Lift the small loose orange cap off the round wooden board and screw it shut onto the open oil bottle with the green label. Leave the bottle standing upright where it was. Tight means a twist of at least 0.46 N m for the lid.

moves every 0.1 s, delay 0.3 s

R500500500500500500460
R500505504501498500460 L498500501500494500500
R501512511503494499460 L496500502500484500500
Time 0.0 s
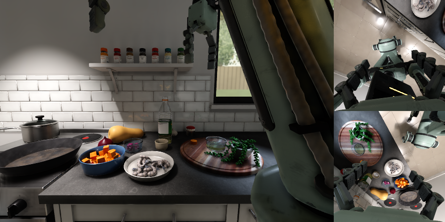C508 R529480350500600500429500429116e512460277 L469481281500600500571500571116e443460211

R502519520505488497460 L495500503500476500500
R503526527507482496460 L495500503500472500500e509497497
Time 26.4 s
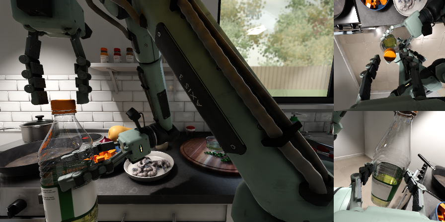C508 R454538307420517442442500581079e494469282 L454500307500600500599500516058e428477235

R510471522500512500500 L491495460
R515471530500515501500 L493497467
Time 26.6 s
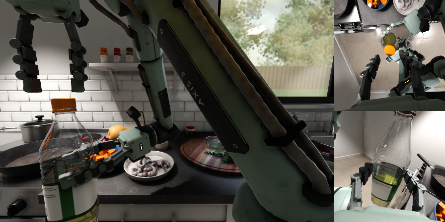C508 R455537308419517444443500582079e496467281 L454495303500600500599500515058e430473231

R519473537500518501500 L495497475
R521481542500521501500 L497499486
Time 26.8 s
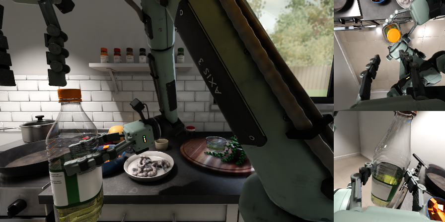C508 R456532312416518449449500586079e501464279 L452494294500600501599500516058e425471223

R522489545500522501500
R521496546499523500500e499501503
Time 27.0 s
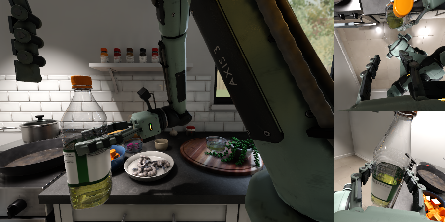C508 R460525318410518459459500591079e505462277 L450493286500600501599500516058e420471217

R520499546499524500500
R518500544500524500500
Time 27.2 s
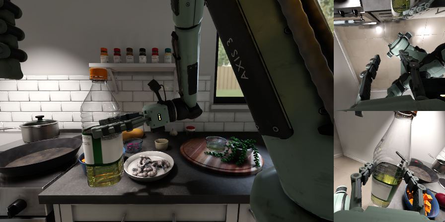C508 R464521327405518474473500596079e508461276 L449493283500600501599500516058e418471214

R516499543501524500500
R515500544500524500500
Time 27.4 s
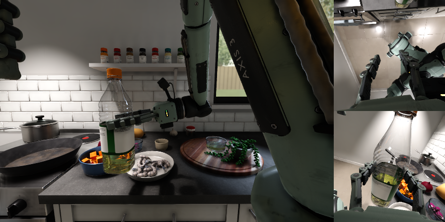C508 R469520338402517491490500600079e508461276 L449493283500600500599500516058e418471214

R514500544500524500500
R514500544500524500500e488505496
